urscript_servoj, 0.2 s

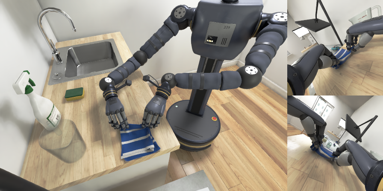R joints 45 33 -22 59 105 -54 -65, 708 -245 946, 36 51 -78, 56 55 62, 0, tips 15 41 125, 22 52 126, 7 52 126, -12 46 121, -28 49 110. L joints 73 -9 -93 65 6 -71 101, 664 -172 948, 51 -15 -85, -86 -11 -50, 0, tips 20 -46 125, 16 -58 127, 4 -44 123, -12 -47 121, -28 -49 109. Torso joints 697. Camera 972 12 1482, -61 -36 -71, -46 89 -5
servoj([0.7778, 0.5696, -0.3855, 1.0283, 1.8314, -0.9477, -1.1332]) # right
rq_move(255) # right
set_thumb([0.015, 0.041, 0.125]) # right
set_index([0.022, 0.052, 0.126]) # right
set_middle([0.007, 0.052, 0.126]) # right
set_ring([-0.012, 0.046, 0.121]) # right
set_little([-0.028, 0.049, 0.110]) # right
servoj([1.2717, -0.1561, -1.6171, 1.1350, 0.1008, -1.2313, 1.7708]) # left
rq_move(255) # left
set_thumb([0.020, -0.046, 0.125]) # left
set_index([0.016, -0.058, 0.127]) # left
set_middle([0.004, -0.044, 0.123]) # left
set_ring([-0.012, -0.047, 0.121]) # left
set_little([-0.028, -0.049, 0.109]) # left
set_torso([0.697])

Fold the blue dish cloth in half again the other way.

servoj([0.7691, 0.6114, -0.4057, 1.0550, 1.8298, -0.9688, -1.0969]) # right
set_thumb([0.021, 0.083, 0.100]) # right
set_index([0.018, 0.026, 0.114]) # right
set_middle([0.005, 0.040, 0.119]) # right
set_ring([-0.012, 0.047, 0.121]) # right
servoj([1.2515, -0.1944, -1.6224, 1.1266, 0.0815, -1.2855, 1.7934]) # left
set_thumb([0.020, -0.079, 0.108]) # left
set_index([0.019, -0.029, 0.116]) # left
set_middle([0.005, -0.040, 0.121]) # left
set_little([-0.028, -0.050, 0.109]) # left
